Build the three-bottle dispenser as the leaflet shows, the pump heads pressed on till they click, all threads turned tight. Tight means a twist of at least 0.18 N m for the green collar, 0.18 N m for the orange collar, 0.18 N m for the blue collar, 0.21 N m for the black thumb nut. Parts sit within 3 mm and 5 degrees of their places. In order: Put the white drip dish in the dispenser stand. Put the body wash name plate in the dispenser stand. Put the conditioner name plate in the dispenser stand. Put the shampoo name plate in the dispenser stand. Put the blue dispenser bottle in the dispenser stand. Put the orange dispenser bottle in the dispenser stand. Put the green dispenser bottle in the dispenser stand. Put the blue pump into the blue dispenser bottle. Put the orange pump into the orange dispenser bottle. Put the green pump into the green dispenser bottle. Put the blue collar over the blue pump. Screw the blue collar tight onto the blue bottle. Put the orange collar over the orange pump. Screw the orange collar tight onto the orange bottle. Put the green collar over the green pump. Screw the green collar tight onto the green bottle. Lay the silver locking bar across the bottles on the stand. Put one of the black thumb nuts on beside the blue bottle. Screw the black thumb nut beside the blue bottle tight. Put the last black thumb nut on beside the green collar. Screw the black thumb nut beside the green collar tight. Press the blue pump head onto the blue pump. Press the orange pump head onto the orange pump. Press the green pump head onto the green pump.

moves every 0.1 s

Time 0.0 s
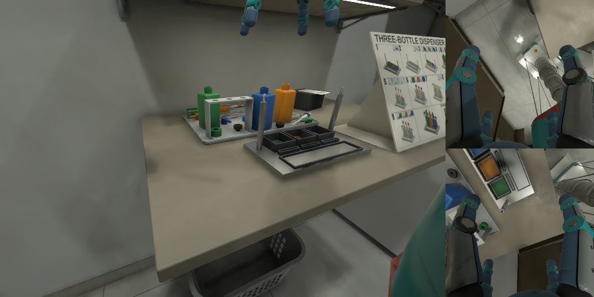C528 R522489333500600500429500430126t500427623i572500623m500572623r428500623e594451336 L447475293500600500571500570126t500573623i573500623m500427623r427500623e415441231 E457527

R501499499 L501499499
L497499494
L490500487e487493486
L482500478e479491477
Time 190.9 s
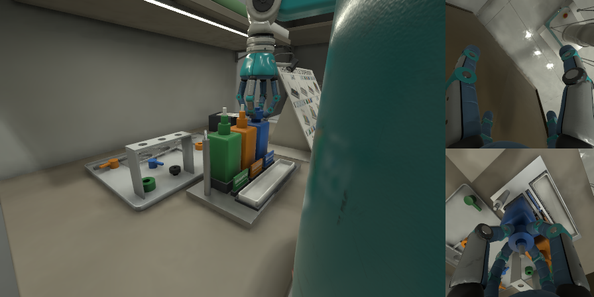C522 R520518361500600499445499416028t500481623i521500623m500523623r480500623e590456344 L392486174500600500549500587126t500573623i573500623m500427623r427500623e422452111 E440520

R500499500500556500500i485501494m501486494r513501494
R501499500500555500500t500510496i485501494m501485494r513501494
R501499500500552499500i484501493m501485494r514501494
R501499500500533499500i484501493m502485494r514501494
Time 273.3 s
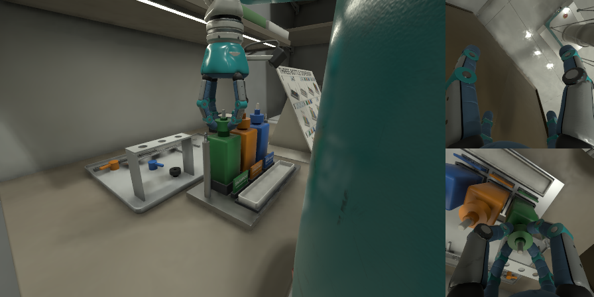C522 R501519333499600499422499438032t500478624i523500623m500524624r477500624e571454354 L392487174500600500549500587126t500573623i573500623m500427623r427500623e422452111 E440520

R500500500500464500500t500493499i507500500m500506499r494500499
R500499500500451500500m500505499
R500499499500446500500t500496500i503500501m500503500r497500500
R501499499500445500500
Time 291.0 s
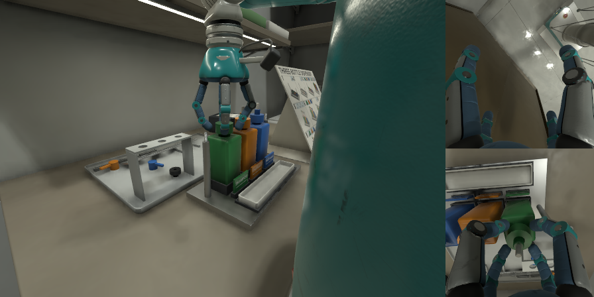C522 R501520333499600499400499492042t500472623i527500623m500528623r472500623e570456354 L392487174500600500549500587126t500573623i573500623m500427623r427500623e422452111 E440520

R501499500500501500500t500505500i495500500m500496500r504500500
R501499500500503500500m500495500r505500500
R501499500500504500500t500505500i494500500m500495500
R501499500500508500500t500505500i494500500m500495500r505500500
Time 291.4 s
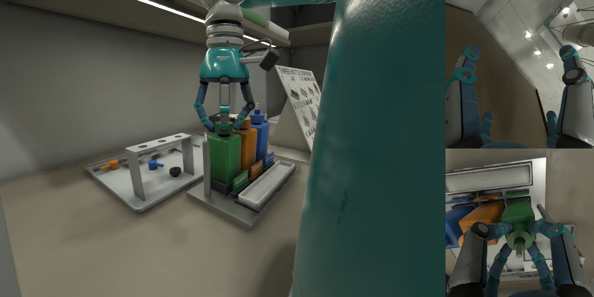C522 R501520333499600499400499497033t500477623i523500624m500523623r476500623e570455354 L392487174500600500549500587126t500573623i573500623m500427623r427500623e422452111 E440520

R500499500500526500500t500505500i494500500m500495500r505500500
R500499500499544500500t500501500i499500500m500497500r505500500
R501499500499552500500t500504498i493500497m500494498r505500498
R501499500500555500500t500509495i486500493m500488494r511500494
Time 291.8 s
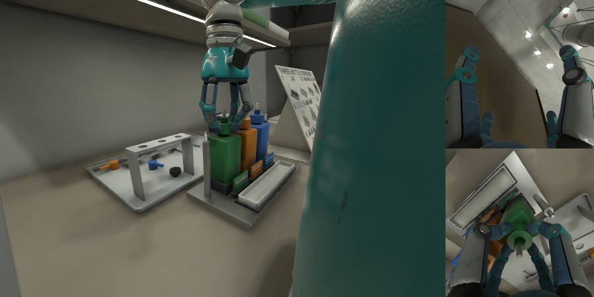C522 R501520333499600499418500557030t500478624i522500624m500522624r478500624e571456354 L392487174500600500549500587126t500573623i573500623m500427623r427500623e422452111 E440520

R501500499500555500500t500513494i482500491m500483492r515500492
R500499499500554500500t500510496i486500494m500487494r512500495
R500499499500554500500t500509496r512500495
R500499500500555500500
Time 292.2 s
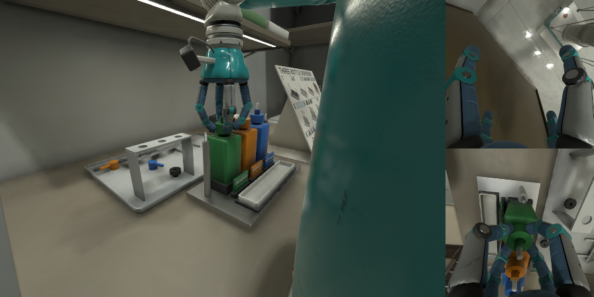C522 R501520333499600499485500599029t500479623i521500623m500521623r479500623e570456355 L392487174500600500549500587126t500573623i573500623m500427623r427500623e422452111 E440520

R501499500500555500500
R501499500500555500500
R501499499500555500500e500496499
R500499499500555500500
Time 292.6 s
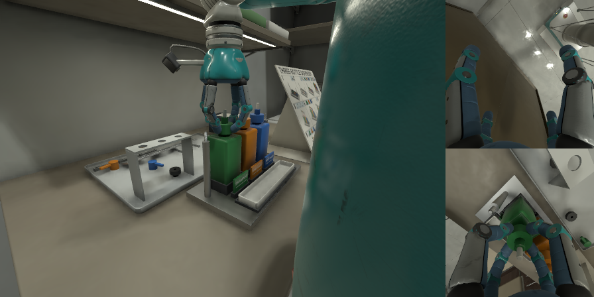C522 R501520333500600500562500579029t500479623i521500623m500521623r479500623e570455354 L392487174500600500549500587126t500573623i573500623m500427623r427500623e422452111 E440520

R500498499500554500500
R501499500499554500500
R501499500500555501500
R500499499500555500500
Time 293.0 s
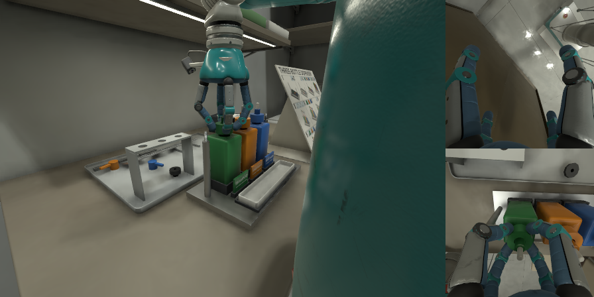C522 R501520333500600499600501510029t500479623i521500623m500521623r479500623e570455354 L392486174500600500549500587126t500573623i573500623m500427623r427500623e422452111 E440520

R500499499500554500500
R500499500500555500500
R500499500500555500500
R500499500499554500500
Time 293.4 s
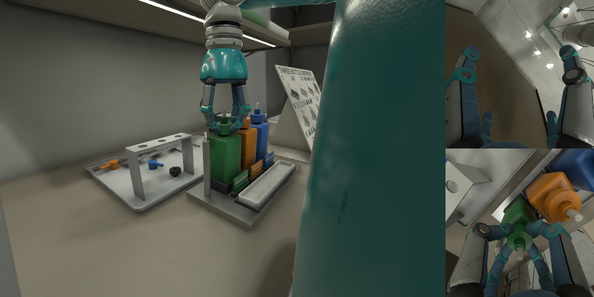C522 R501521333500600499575499434029t500479623i521500623m500521623r479500623e570455355 L392486174500600500549500587126t500573623i573500623m500427623r427500623e422452111 E440520

R500499500500554500500
R500499500500554500500i485500494m500486494r513500495
R500499499500554500500t500511496i483500493m500484493r515500494
R500499499500553500500t500512495i482500491m500482491r517500492
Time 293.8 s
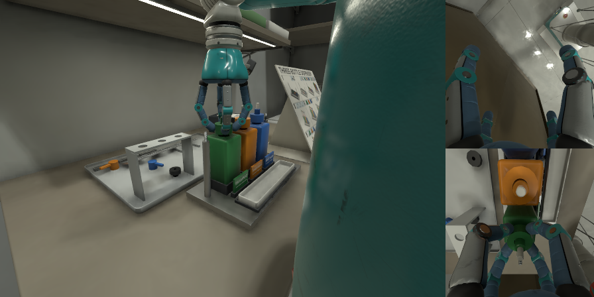C522 R501521333500600499506499400028t500479623i521500623m500521623r479500623e570456354 L392486174500600500549500587126t500573623i573500623m500427623r427500623e422452111 E440520

R500499500500541500500i481500491m500482491r517500492
R500499500500490500500t500512494
hold
hold
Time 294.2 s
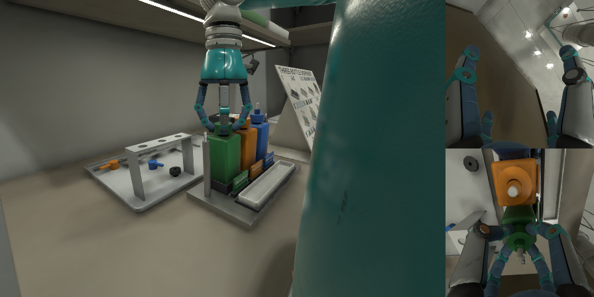C522 R501521333500600499506499400028t500480623i520500623m500521623r479500623e570456355 L392486174500600500549500587126t500573623i573500623m500427623r427500623e422452111 E440520

hold
hold
R501499499500507500500
R501499499500512500500
R501499500500509500500t500509496i485500493m500484493r515500493
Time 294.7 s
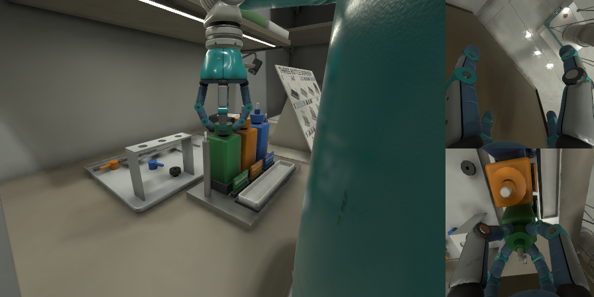C522 R501521333500600499497499400028t500480623i520500623m500521623r479500623e570456355 L392486174500600500549500587126t500573623i573500623m500427623r427500623e422452111 E440520

R500499500t500508497i486500494m500486494r513500495
Rt500510496i484500493m500484493r515500493
Rt500511495i483500492m500482492r517500492
R500499500500501500500t500512494i482500491m500481491r518500491
R500499500500504500500
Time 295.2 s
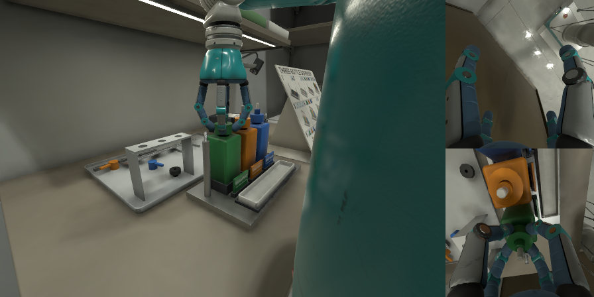C522 R501521333500600499494499400028t500480623i520500623m500521623r479500623e570456355 L392486174500600500549500587126t500573623i573500623m500427623r427500623e422452111 E440520

R500499500500508500500t500512495
hold
hold
hold
Rt500506497i490500496m500490496r509500496
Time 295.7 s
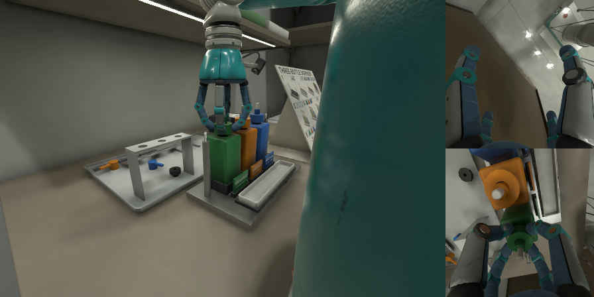C522 R501521333500600499488499401029t500479623i521500623m500522623r478500623e570456355 L392486174500600500549500587126t500573623i573500623m500427623r427500623e422452111 E440520

Rt500500499i499500500m500499500r501500500
Rt500498500i501500500m500501500r499500500
Rt500497500i503500500m500502500r498500500
Rt500497500i504500500m500503500r497500500
R501499500t500492500i509500500m500508500r492500500
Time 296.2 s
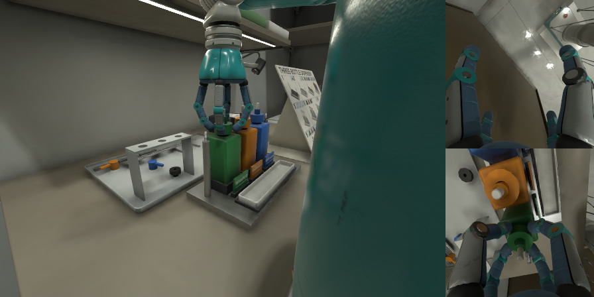C522 R501521333500600499487499401036t500476623i524500624m500525623r475500623e570456355 L392486174500600500549500587126t500573623i573500623m500427623r427500623e422452111 E440520

Rt500485500i516500499m500516500r484500500
Rt500478500i522500499m500522500r477500500
Rt500482500i519500500m500518500
hold
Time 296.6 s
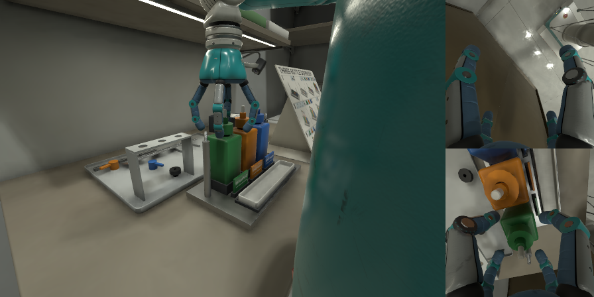C522 R501521333500600499487499401077t500454623i545500623m500545624r454500623e570456355 L392486174500600500549500587126t500573623i573500623m500427623r427500623e422452111 E440520

Ri506500500
Rt500498500
hold
Rm500501500
R500493499
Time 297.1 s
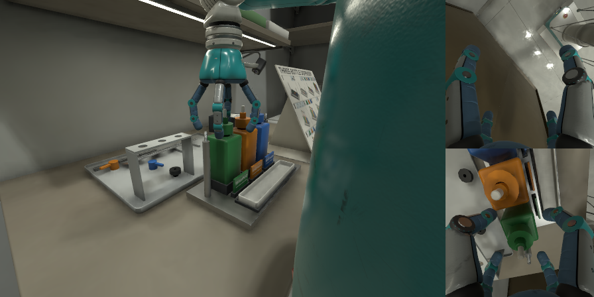C522 R501520333500600499487499401083t500451623i549500623m500548623r451500623e570456355 L392486174500600500549500587126t500573623i573500623m500427623r427500623e422452111 E440520

R500483499
R498476504
R494474511501499501500
R488485522501498501500
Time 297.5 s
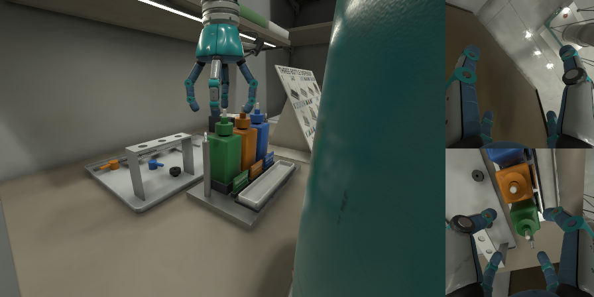C522 R499511337499600500488500401084t500451623i549500623m500548623r451500623e570454354 L392486174500600500549500587126t500573623i573500623m500427623r427500623e422452111 E440520

R482506534502497501500
R481523541502496501500
R485530543502496501500
R490532543501497501500
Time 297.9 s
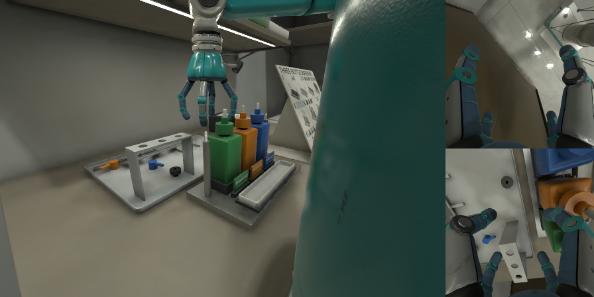C522 R490521354498600502493501400084t500451623i549500623m500548623r451500623e565459357 L392486174500600500549500587126t500573623i573500623m500427623r427500623e422452111 E440520

R492531543501497501500
R491529546499496500500e483515507
R489523548497496497500e476517508
R487517549496497495500e468519508
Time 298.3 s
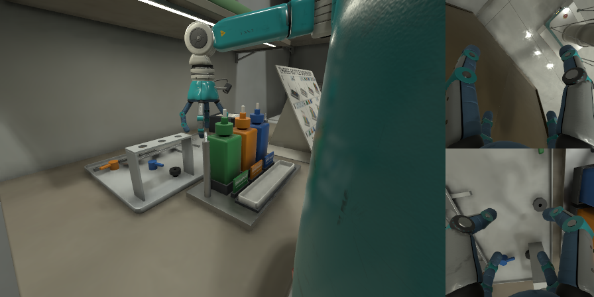C522 R485533374500600498499498400084t500451623i549500623m500548623r451500623e558466360 L392487174500600500549500587126t500573623i573500623m500427623r427500623e422452111 E440520

R485514550495498494500
R486511547494498494500
R488509541495497495500
R490507535496498495500
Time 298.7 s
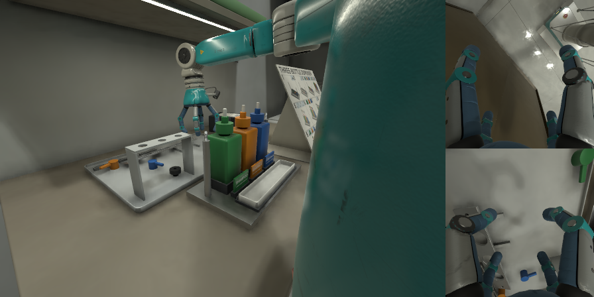C522 R479538393509599490502490401084t500451623i549500623m500548623r451500623e539475362 L392486174500600500549500587126t500573623i573500623m500427623r427500623e422452111 E440520

R492504529497499496500
R494503522497499497500
R497501512
hold
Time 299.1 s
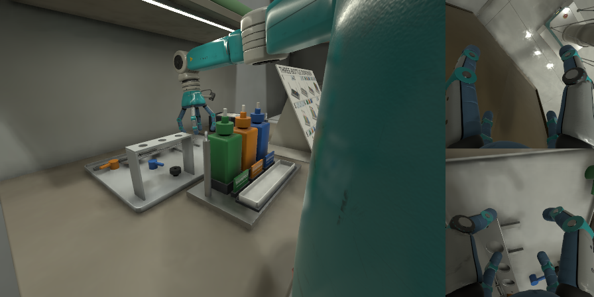C522 R476540401514598487503486401084t500451623i549500623m500548623r451500623e522480358 L392486174500600500549500587126t500573623i573500623m500427623r427500623e422452111 E440520

R502498500501500500500
R501498500
hold
hold
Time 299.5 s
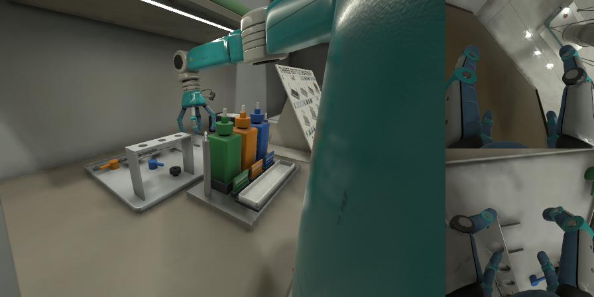C522 R476540401514598487503487401084t500451623i549500623m500548623r451500623e522480358 L392486174500600500549500587126t500573623i573500623m500427623r427500623e422452111 E440520

B500500501
B497500511
B492500528
R500498498 B489500543
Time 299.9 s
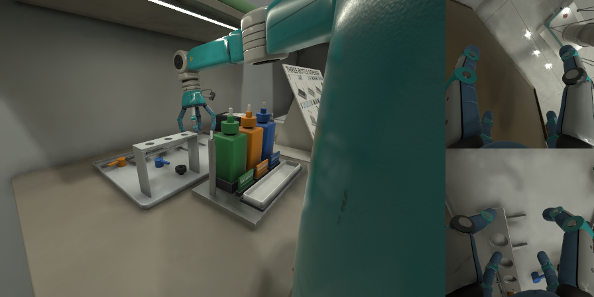C522 R476540401514598487503487401084t500451623i549500623m500548623r451500623e524479358 L393486174500600500549500587126t500573623i573500623m500427623r427500623e420452113 E440520

L503498497 B488501547
B490503539
B495504525
hold
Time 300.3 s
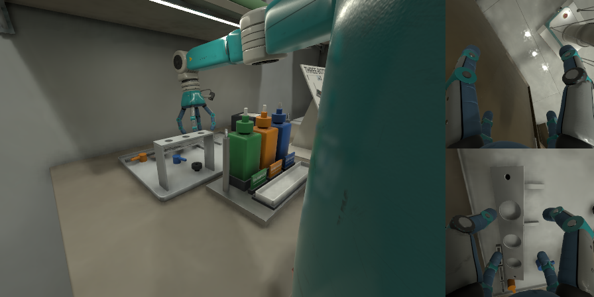C522 R476540401514598487503487401084t500451623i549500623m500548623r451500623e522480358 L393486174500600500549500587126t500573623i573500623m500427623r427500623e421452111 E440520

R501499500 L499499501
R503498499
hold
hold
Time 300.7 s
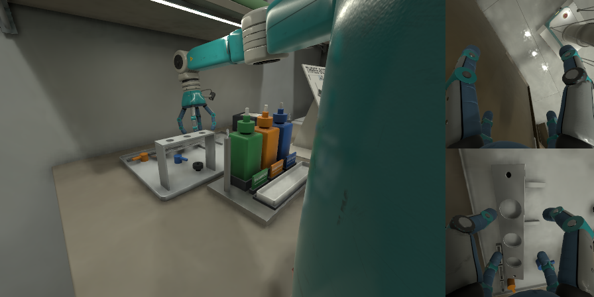C522 R476540401513598487503487401084t500451623i549500623m500548623r451500623e522479359 L392486174500600500549500587126t500573623i573500623m500427623r427500623e421452111 E440520

hold
hold
hold
R499505501 B500500500
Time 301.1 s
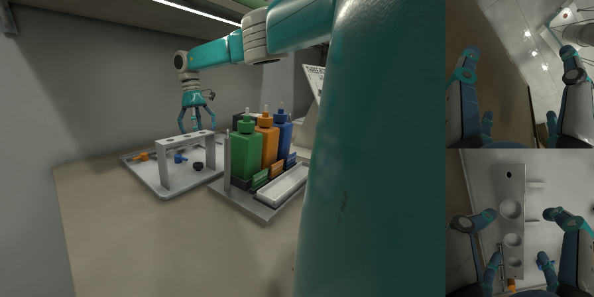C522 R476540401513598487503487401084t500451623i549500623m500548623r451500623e522480359 L392486174500600500549500587126t500573623i573500623m500427623r427500623e422452111 E440520

R497512502500499500500
R498516501
R500517501
R500516500
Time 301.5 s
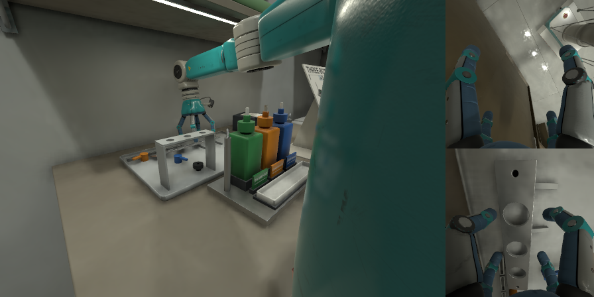C522 R476548402514598487504486401084t500451623i549500623m500548623r451500623e519483357 L392486174500600500549500587126t500573623i573500623m500427623r427500623e422452111 E440520

R501512500
R500507499
R501504500
hold
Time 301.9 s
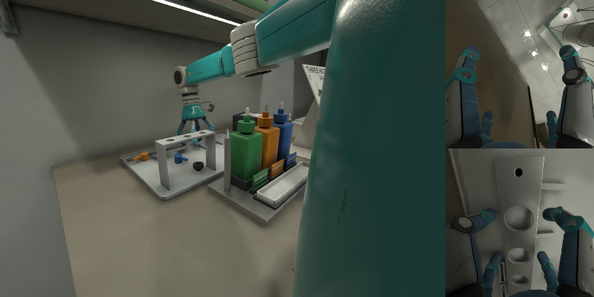C522 R475551402513598487504487401084t500451623i549500623m500548623r452500623e517486356 L392486174500600500549500587126t500573623i573500623m500427623r427500623e422452111 E440520

R501501500
hold
hold
hold
